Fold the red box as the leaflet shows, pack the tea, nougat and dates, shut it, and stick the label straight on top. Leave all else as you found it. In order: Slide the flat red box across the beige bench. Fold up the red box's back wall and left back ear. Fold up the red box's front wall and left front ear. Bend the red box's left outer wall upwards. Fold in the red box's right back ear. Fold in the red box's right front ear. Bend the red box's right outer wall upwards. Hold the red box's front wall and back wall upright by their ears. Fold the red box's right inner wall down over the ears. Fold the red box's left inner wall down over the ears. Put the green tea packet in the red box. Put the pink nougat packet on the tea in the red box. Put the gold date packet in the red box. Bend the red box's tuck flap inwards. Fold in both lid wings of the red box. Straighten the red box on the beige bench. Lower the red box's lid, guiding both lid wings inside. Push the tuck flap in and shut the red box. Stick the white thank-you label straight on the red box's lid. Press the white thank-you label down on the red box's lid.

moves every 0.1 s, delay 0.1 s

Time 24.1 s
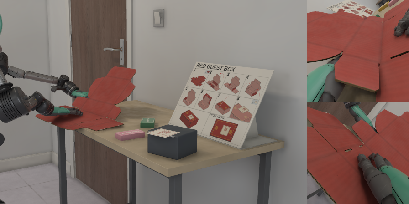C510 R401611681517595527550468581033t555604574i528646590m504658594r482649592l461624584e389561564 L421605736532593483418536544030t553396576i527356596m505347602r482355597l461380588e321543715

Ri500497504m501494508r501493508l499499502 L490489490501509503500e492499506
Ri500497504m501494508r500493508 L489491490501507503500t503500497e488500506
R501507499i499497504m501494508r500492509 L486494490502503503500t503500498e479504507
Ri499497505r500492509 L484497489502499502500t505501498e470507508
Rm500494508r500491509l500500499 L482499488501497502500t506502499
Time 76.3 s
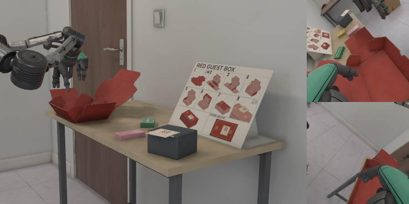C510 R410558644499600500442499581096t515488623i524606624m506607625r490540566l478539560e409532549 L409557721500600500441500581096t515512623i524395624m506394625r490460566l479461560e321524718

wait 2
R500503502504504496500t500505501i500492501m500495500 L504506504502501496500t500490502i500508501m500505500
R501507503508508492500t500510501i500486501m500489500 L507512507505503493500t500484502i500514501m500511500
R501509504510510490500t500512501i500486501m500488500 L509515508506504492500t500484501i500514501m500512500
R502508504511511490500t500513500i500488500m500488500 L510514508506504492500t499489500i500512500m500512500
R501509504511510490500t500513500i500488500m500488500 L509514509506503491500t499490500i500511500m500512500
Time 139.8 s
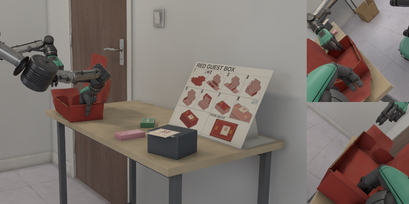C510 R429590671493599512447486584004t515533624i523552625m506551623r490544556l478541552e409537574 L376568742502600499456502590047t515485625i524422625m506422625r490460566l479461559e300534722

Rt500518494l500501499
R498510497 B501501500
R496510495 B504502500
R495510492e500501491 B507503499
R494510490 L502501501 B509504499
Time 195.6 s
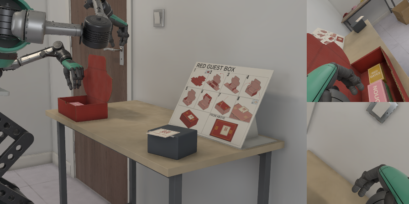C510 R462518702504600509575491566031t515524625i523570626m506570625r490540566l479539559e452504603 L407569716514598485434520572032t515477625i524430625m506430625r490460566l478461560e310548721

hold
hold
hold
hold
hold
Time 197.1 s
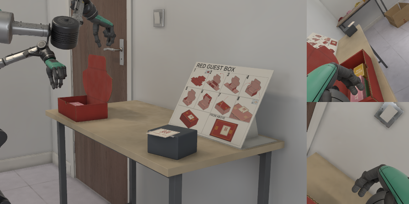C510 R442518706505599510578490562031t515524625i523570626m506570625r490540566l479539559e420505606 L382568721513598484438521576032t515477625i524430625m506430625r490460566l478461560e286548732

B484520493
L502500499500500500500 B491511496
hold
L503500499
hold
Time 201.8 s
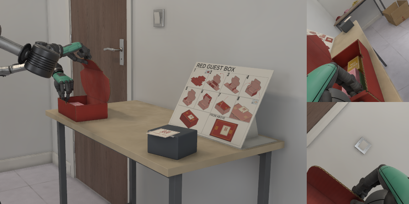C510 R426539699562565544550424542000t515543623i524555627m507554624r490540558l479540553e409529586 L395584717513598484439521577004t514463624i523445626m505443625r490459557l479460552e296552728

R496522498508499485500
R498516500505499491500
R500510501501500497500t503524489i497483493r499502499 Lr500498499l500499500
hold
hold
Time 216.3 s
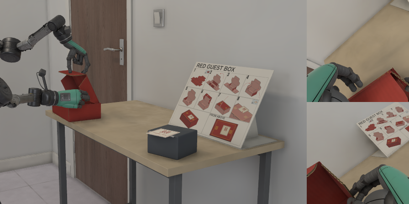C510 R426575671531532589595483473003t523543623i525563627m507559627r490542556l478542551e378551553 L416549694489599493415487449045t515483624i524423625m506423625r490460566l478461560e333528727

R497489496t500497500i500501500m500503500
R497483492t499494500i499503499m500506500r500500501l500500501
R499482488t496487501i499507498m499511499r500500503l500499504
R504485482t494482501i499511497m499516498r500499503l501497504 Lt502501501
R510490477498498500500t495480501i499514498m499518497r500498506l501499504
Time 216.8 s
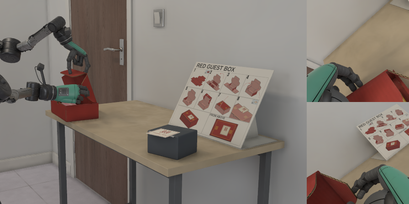C510 R426568665531533589595483474026t519529624i524571625m506571626r490542558l478540554e379546547 L416549694488599493415487449046t514483624i524423625m506423625r490460566l478461560e333528727

R513493481492491499500t496480501i499514500m500515499r500500504l500500502e508471476
R514494489485483498500t498481500i500514500m500513500r500500504l500500502 Lt501500500e500497502
R513495495480479497500t499481500i500514501m500513501l500500502
R513494495479479497500t499488499i500510500r500500502
R512495495480479498500r500500502l501500502
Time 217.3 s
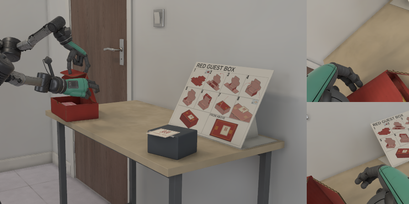C510 R431566659510553584597477502075t516502625i524593626m506592625r490541564l478540557e386530538 L416549694488599493415487449046t515484625i524423625m506423625r490460566l478461560e333527728

R512494496480479498500 Lt501499500
R512496498482481497500r500499501
R510497499485482497500r500499501l500499501
R509498501486483498500
R509498503486482497500 Lt501499499
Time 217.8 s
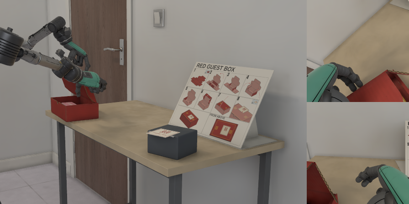C510 R437565657486578561587480546081t515499624i523595625m506595625r490540566l478539559e396512539 L416549694488599493415487449046t515484625i524423625m506423625r490460566l478461560e333527728

R509499506487481497500
R509501513488479496500
R510504520488475495500 Lt501499500
R510507526490473494500
R510508530492472494500
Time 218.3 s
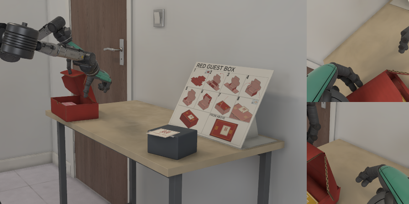C510 R442567664474590534559487580081t515499624i523595625m506595625r490540566l478539560e406512553 L416549694488599493415487449046t515484624i524423625m506423625r490460566l478461560e333527728

R510511533492472494500
R509513534493472493500
R503521532494476494500 Lt501498501
R496531529495482495500
R491534521497489497500
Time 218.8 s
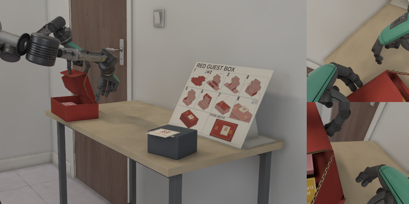C510 R444577681472596510517494598081t515499624i523595625m506595625r490540566l478539560e412520581 L416549694488599493415487449046t515483625i524423625m506423625r490460566l478461560e333527728

R489530513
R492519506
R497508502
hold
Lt500499499
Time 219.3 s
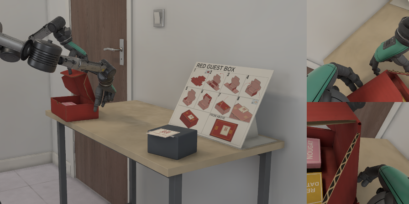C510 R441586684473596508513495599081t515499624i523595625m506595625r490540566l478539560e411524586 L416549694488599493415487449045t515483625i524423625m506423625r490460566l478461560e333527728

Rt500504500i500498500m500499500 Lt500497499i500501500m500501500
R502499498t500509500i500493500m500493500 L500495500t500494500i500505500m500505500
R506498496t500514500i500487500m500488500 L500488500t500495500m500501500
R511494490t500514500i500487500m500488500e502494495 L500481500t500496500i500499500
R514488483t500512500i500488500m500488500 L499478500t500497499i500501499m500502499
R511482478504508503500t500510500i500488500m500488500 L487479509495496494500t500493499i500504500m500506499r500500498l501499498
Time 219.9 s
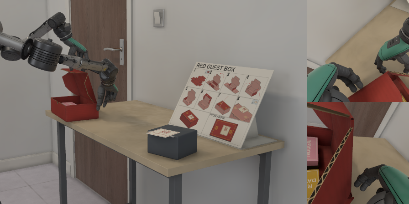C510 R445583680474596508513495599049t515516624i523579625m506580625r490540566l478539560e412522584 L416543695488599493415487449037t516477624i524425625m506424625r490460566l478461560e334524728

R505479475508518508500t500499500i500499500m500499500 L470483522489490486500t500493499i499506500r500500497l501500497
R500478472511524511500t501504500i500498500m500498499r500500499l501501499 L459488531485487482500t500493498i499505499m500505499r500500497l501500497
R499476473512525511500t500500501i500497500m500496500r501500500l501500500 L457490533484487481500t499504501i500501500m500501501r500500502l500500502
R499477473512526512500t500503500m500495500r501500500 L461495533484487480500r500500502l500500502e425519523
R500477473512526512500t500504500i500496500m500496500r500500501 L465501533484486480500r500500502
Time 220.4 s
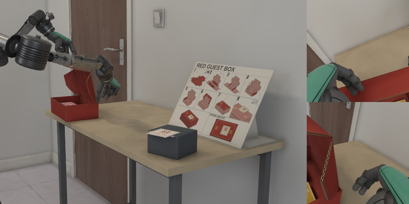C510 R446571667467586538553484583037t515520625i523572625m506572625r491540566l479539559e407519559 L399536708524593471426498433029t515474624i523430625m506430625r490460565l479461559e304535741

R498478473511525512500t500507499r499500500 L470509534484486481500l500500501
R497479475511525512500t500499500i501500500 L475516535485487481500
R495483481510522510500t500501500i500499500m500499500 L483518530487489483500
R494488489508517507500t500507499i500495499m500496499r500500498l500501499 L489518523490492487500
R493492494506513506500t500501500i500499500m501500500r500501500l500501500 L494517519492493490500
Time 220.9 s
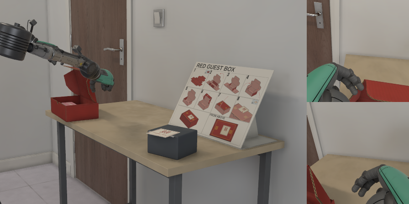C510 R445561657473572564583483553031t515524624i524570625m506570625r490540566l479539560e399511543 L389542723557572460441502420031t515476625i524430625m506430625r490460566l479461560e271537741

R493493495505512507500i500501500m500501500r500500501 L495517518493493491500
R490493496506512507500r500500501l500500501 L495515517493494492500e477502490
R488492499506513506500 L494514516494495492500e481503489
R486492500506513505500 L495513515495495492500e484507487
R487492501506513505500 L496513514494494493500
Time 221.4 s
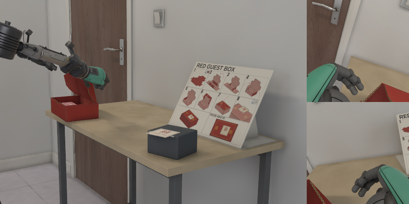C510 R440557656482563576594489532031t515524624i524569625m506570625r490540566l478539560e394509537 L387549732572557459450501414031t515476625i524430625m506430625r490460566l479461560e257538735

R483492502507516507500 L497510510495495495500
R476490504510521509500 L498505505498498497500
R478489503510519508500
R488493502
hold
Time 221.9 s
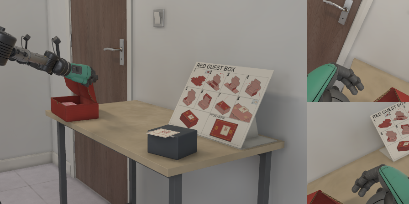C510 R431552657499550586600499502031t515524624i524569625m506570625r490540566l478539560e390513534 L386552735577550460454500411031t515476625i524430625m506430625r490460566l479461560e253542730

R501500501500500501500
R501500500
R500500500500500500500
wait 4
L500499499
hold
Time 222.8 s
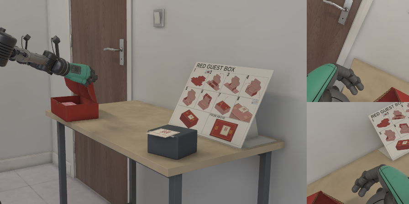C510 R431552658499550587600500501031t515524624i524569625m506570625r490540566l478539560e390514534 L386553735577550460454500411031t515476625i524430625m506430625r490460566l479461560e253542730

hold
hold
R503503512t500505500i500496500m500496500 L510504495500499500500t500494500i500505500m500505500
R505507523 L520508491500498500500
R504510525i500496500m500496500e506533521 L523509490t500494500i500505500m500506500
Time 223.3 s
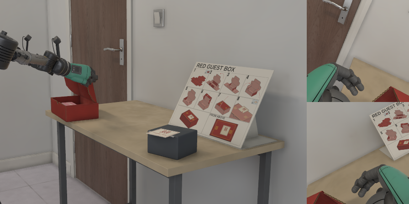C510 R431553662499550587600500501024t515527624i524567625m506567625r490540566l478539560e392520538 L390554733578550461455500411023t515472625i524434625m506434626r490460566l479461560e258547729

R502510520t500504500i500496500m500496500 L519510492t500495500i500505500m500506500
R499508515i500496500m500496500 L513508493t500496500i500505500m500506500
R498505511t500503500i500496500m500496500 L509505494t500495500i500505500m500506500
R499504507t500503500i500496500m500496500 L505503496t500495500i500505500m500506500
R500502504t500504500i500496500m500496500 L504502498t500495500i500505500m500506500
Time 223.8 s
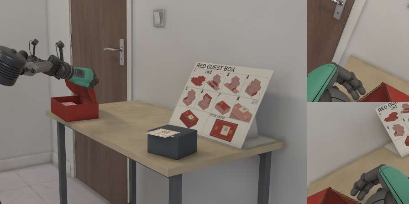C510 R432557670499550587600500501014t515532624i524561625m506561625r490540566l478539560e393529545 L397558730578550461456500410008t515465625i524441625m506443626r490460566l479461560e265553725

R501501502t500504500i500495500m500496500 Lt500495500i500505500m500506500
Rt500504500i500495500m500496500 L501501499t500495500i500505500m500501500
Rt500504500i500495500m500496500 Lt501494498i500502499m500503498
Rt500504500i499500500m500496500 Lt501487495i499505497m499506496r500499498l500500498
Rt500504500i500501500m500495500 Lt502481492i498509496m499510495r500500497l501500497
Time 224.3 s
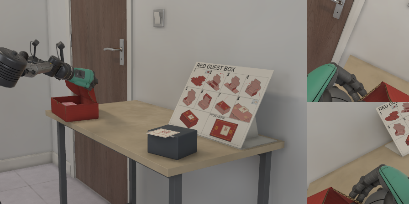C510 R432558671499550587600500501002t515538624i524555626m506555625r490540566l478539560e393530545 L397559729578550462456500410002t515462625i524444625m506445626r490460565l478461559e265553725

Rt500499500m500498500 Lt502481492m499511494r500500497
Rt500507497i500495498m500497498r500500499l501500499 Lr500500497l501499497
R499500501t501515494i498491497m500495496r500500497l501500497 Lt502483493r500500497
Rt502520492i498490497m499492496 Lr500500497l500500498
Ri498491497m499492496r500500497l501500497 Lr500500497l500500498
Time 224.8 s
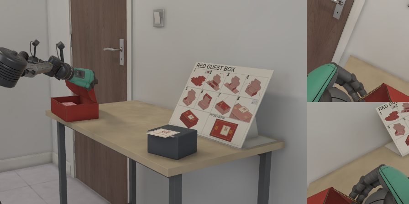C510 R432558671499550587600500501000t515539624i524554625m506554624r490540564l479539558e393530545 L397559730578550462456500410000t515460624i524445625m506446625r490460561l479460555e265553725

R497500500500503500500r500500497 L500500498500499500500
R494501500500506500500t503518493r500500497l500500498 L500500496500498500500r500499497l500499498
R491501502500508500500r500500497l500500498 L501500493500496500500
R491501504500509500500 L501500492499495500500
R490500506500509500500r500501497l500501498 L502500491499494500500r499499499l500499499e507511486
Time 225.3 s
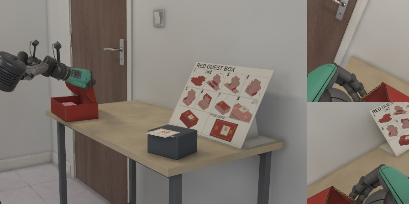C510 R430558671508550586600500492000t515540624i524554625m506554625r490540560l479540554e392533547 L398559728580550466460501408000t515460624i524445625m506446625r490459557l479459552e266556722

R489500509500509501500 L503499490500493500500
R489500511501508501500 L504499489500494500500
R489500512501507500500i497489496r500501498l500501498 L505500488499495500500i497509496r500498499
R490500513500506500500 L506500488499496500500
R491500514500505501500 L507500488499498500500
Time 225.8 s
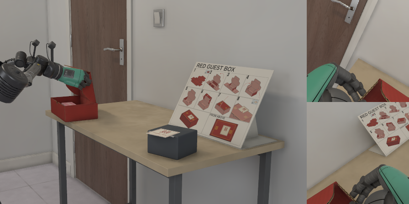C510 R427557673525550583596499472001t517539624i523557626m505554625r490541557l478541551e390544557 L399558725584550478474501403002t517461624i523442626m506445625r490457556l478458551e271563712

R492501514r499502499 L507500490499500500500m499511496
R493501514 L506501490
hold
R494502511 L505502491
L505502492
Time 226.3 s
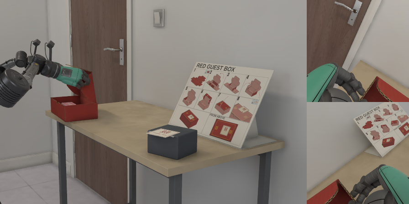C510 R427557675529550582595499467002t519540624i523559627m505556625r490543556l478541551e389547561 L400558724584551482478502403004t518461624i522440626m505444626r490457556l478458551e273564709

hold
hold
R492502511t498516494i499486495m500491496 L505502489t499483493i500513496m500511495
R489501514501496501500t498515494m500492496 L507502485498505499500t498484493i500512496m501510495
R487501515t497514494i499486495 L507502483t498485494
R488502515e502502509 L507502482m500511495
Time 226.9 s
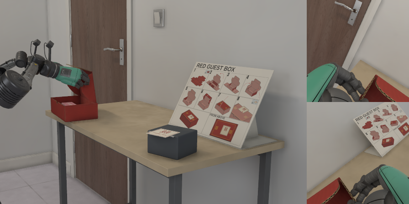C510 R425557676530550581594499466006t521540624i523563628m506558626r490543556l478541551e389549563 L400558723584550482478501402008t523462624i523436627m507442626r490457556l478458551e274565708

R490502514t495513495 L507502483
Rt495513495 Lt493491497i500514496m499509496
L506502489t491493498i500515496m499507497r500501502l501501501
R493501511
Lt491492497i500518496m500505498r500501503l501501502
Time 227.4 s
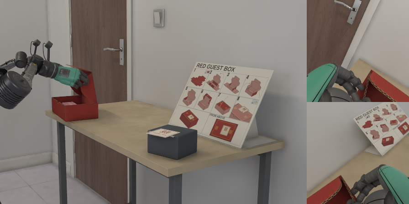C510 R424558678530550581594499466007t522540624i524565628m506558626r490543556l478541551e389549564 L401558721585550481478501402009t525462624i523428628m506447625r490458557l479459552e275566706

R494500509500495501500
Lt492491497i499522495r500500501
Rt500512495i498492497m500493497 Li499506498m500502499r500500499
Ri498493498 Lt499495498l500499499
Lt499494498i499504499
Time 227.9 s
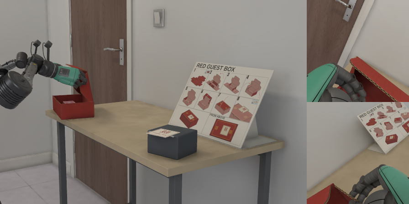C510 R423557680527550582595499469000t518541623i524557626m506555625r490543556l478541551e389549565 L402558718584550477474500403000t517456622i523446624m506450623r490458558l479459553e275565707

Lt500493497i499505499m500502499r500499498l500499499
Ll500499499
Lt499495498i500504498r500499498l500499498
Rt501512495 Lt498503501i501500500m500498501
Lr500500501l501501501
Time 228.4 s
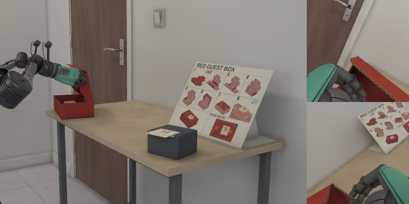C510 R423557680527550582595499470000t519541623i524557626m506555625r490543556l478541551e389549565 L402558718584550477474500404000t517456622i524446625m506450623r490457556l478458551e275565707

Lr500501502l501501502
Rt502513495 Li499501500r500501503l501501503
Lt499500501i500504500m500501501r500502509l500502508
Lr500502508l500502507
Lt499499501m500501501
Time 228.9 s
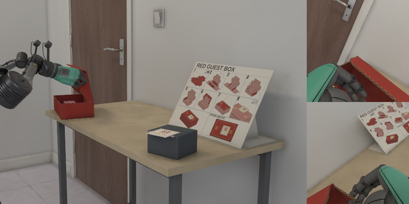C510 R423557680526550582595499470000t519541623i524557626m506555625r490543556l478541551e389549565 L402558718584550477474500404000t516458624i524448626m506450625r490460565l479461559e275565708

Rt501506498i499496499m500497499 L495500498t499508500i500492500m500491500
Rt499500500i500499500m500499500 L486501495t499514500i501488500m500485500
R499500500t500499500i500501500m500501500 L477503492t499517500i499485500m500482500e476496497
R499499499t500499500i500502500m500502500 L471505490i499489500e468493496
R498497495t500498500i500502500m500503500 L474505493503505503500
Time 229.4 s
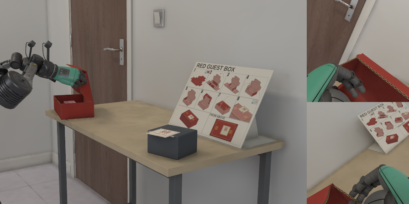C510 R422558680526550582595500470003t519539624i524558627m506556625r490543556l478541551e389549565 L395559716584550477474500404024t515473624i524435625m506433625r490460566l479461560e269565706

R496492488t500497500i500503500m500503500 L483504500508515508500
R494489481t499491500i499508499m500508500r500499504l500500502 L491502506513522511500i500499500
R493486478t498487501i499511499m500511500l500499503 L493501508514524512500
R491491480497495497500t497489501i500508499r500498507l501498506 L493502507514524512500
R488501487492486490500r500500504 L493502506514524512500
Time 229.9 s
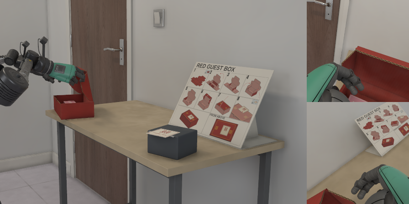C510 R420553671526550582596499471024t517529624i523568626m506567625r490542559l478541553e389546558 L387562717565568464444510417031t515477624i524430625m506430625r490460566l479461560e259551725

R486510492488480486500t498497500r500501503l500500503 L493501507514524512500
R485513494487479484500r500500502l500500502 L493501508514523512500
R485512495487478484500e503473479 L494501507514523512500
R485512496487478484500e504473482 L494502506514524512500
R486511496487478484500r500499501l501500501 L494502506514524511500
